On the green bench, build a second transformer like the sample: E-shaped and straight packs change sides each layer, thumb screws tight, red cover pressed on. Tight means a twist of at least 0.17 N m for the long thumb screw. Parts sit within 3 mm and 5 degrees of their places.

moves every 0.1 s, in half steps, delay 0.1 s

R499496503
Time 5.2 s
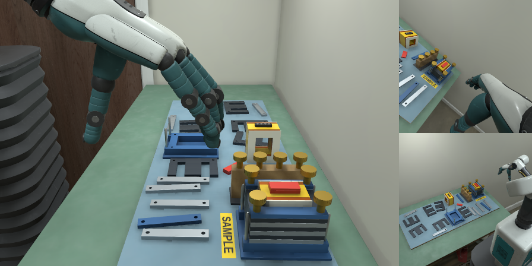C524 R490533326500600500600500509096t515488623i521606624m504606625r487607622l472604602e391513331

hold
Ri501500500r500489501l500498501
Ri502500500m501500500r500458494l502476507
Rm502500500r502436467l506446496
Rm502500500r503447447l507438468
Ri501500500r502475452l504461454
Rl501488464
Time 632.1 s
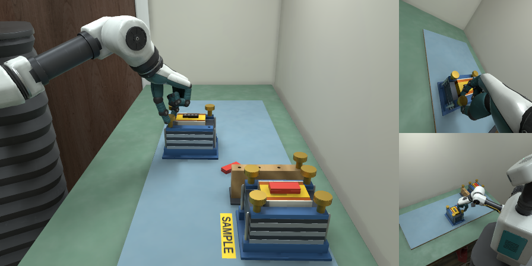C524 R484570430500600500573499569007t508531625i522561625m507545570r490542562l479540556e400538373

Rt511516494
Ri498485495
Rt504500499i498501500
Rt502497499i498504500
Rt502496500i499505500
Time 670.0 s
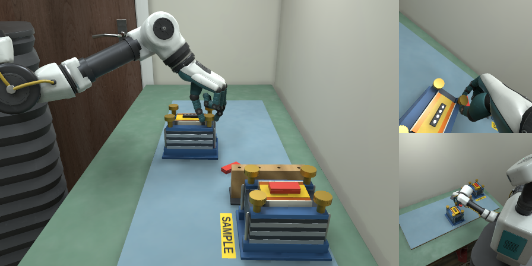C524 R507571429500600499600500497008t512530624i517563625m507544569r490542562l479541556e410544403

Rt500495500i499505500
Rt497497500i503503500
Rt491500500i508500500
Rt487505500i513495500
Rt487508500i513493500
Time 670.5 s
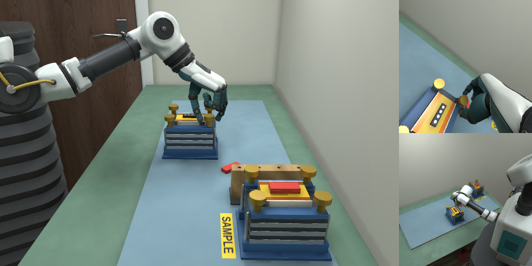C524 R507571429500600500600500497015t510526624i519568625m507544569r490542562l479541556e410544404

Rt494509500i507492499
Rt503512499i498489498
Rt511514498i493486496
Rt512514498i493486496
Rt512508499i494489496
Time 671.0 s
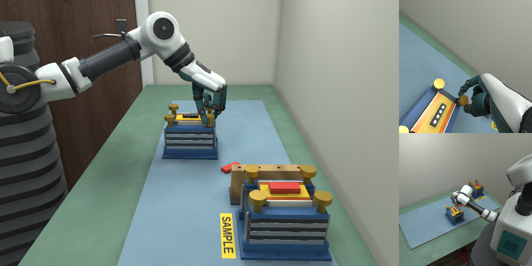C524 R507571429500600500600500497000t501537624i528558625m507544569r490542562l479541556e410544404

Rt513508499
Rt513509498i493490495
Rt513510497
Rt513511496i494488495
Rt513513495i495487495
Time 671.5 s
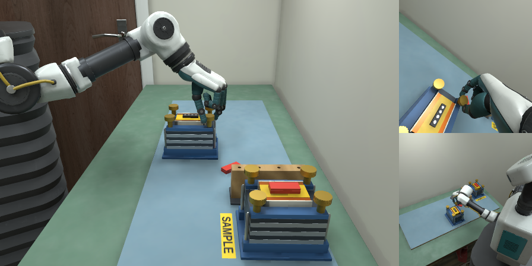C524 R507570429500600500600500497004t505533625i524561625m507544569r490542562l479541556e410544403

Rt512514495i495487495
hold
hold
Rt502498500i499503500
Rt501495500i500505500
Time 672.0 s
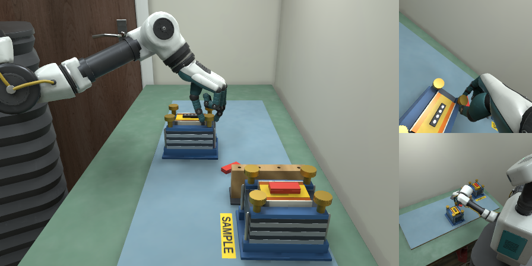C524 R507571429500600500600500497009t513530624i516563625m507544569r490542562l479541556e410544403

Rt499496500i501505500
Rt494499500i506502500
Rt488503500i511497500
Rt486507500i513493500
Rt490508500i509492500
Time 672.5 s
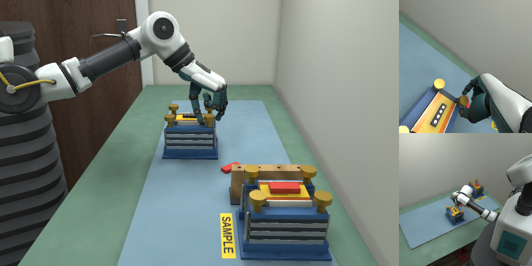C524 R507570429500600500600500497014t508527625i521568625m507544569r490542562l479541556e410544404

Rt499510499i501491499
Rt508513499i495487497
Rt513515497i493485495
Rt513508499i494489496
hold
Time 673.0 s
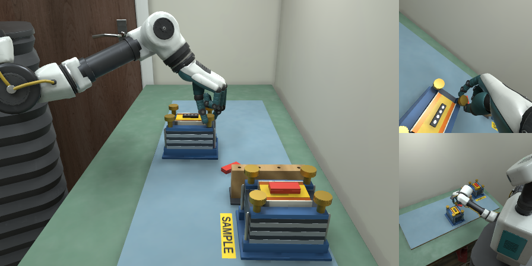C524 R507571429500600500600500497000t501537624i528558625m507544569r490542562l479541556e410544404

Rt513508498i494490495
Rt513510497i494489495
Rt513511496i494488495
Rt513512496i494488495
Rt513513495i495487495
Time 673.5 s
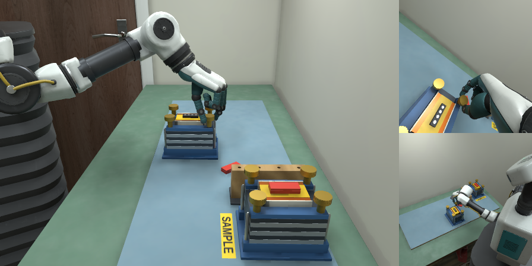C524 R507571429500600500600500497005t506533624i524561625m507544569r490542562l479541556e410544403

Rt512515495i496486495
Ri497486495
Rt503499500i497502500
Rt502496500i499505500
Rt500496500
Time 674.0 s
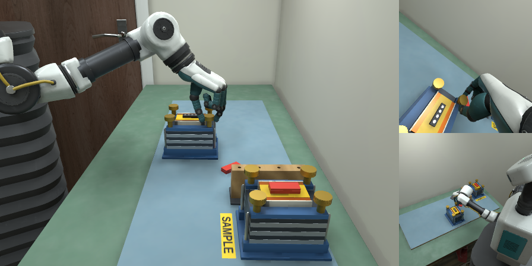C524 R507571429500600500600500497009t513530625i515564625m507544569r490542562l479541556e410544403

Rt496498500i504503500
Rt490501500i510499500
Rt486506500i513495500
Rt488508499i512493499
Rt495509499i504491499
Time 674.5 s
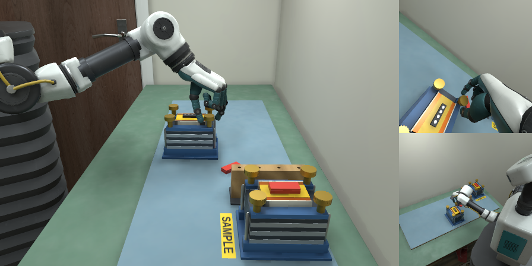C524 R507571429500600500600500497011t502529625i527565626m507544569r490542562l479541556e410544404

Rt505512499i497489498
Rt511514498i492485496
Rt514509500i494489497
Rt513508499
R498498501i495490496
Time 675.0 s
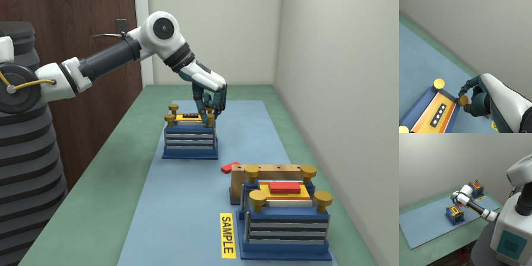C524 R507570429500600500600500497000t501537624i527559625m507544569r490542562l479541556e410544404

Rt513509497i494489495
Ri493488495
Rt513512496
Rt513513495i495487494
Ri496487495
